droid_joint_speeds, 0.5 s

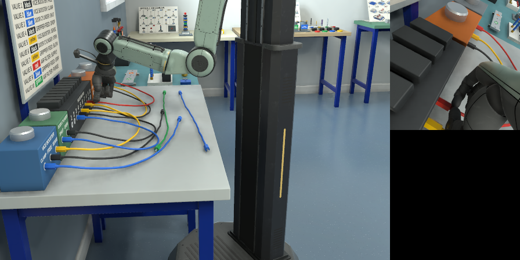R joints 35 3 104 -22 -92 80, 437 -317 898, 27 12 -95, -39 -89 -22, 0, tips 23 45 129, 26 64 132, 8 52 82, -13 49 73. Torso joints 768. Base. Camera 803 1235 1357, -42 -84 -35, -89 46 -1

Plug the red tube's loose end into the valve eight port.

[0.00, 0.00, 0.00, 0.00, 0.00, 0.00, 0.94, -0.004, -0.031, 0.009, -0.007, 0.040, 0.009, 0.000, 0.000, 0.015, 0.000, -0.002, 0.013, 0.000, 0.000, 0.000, 0.000]
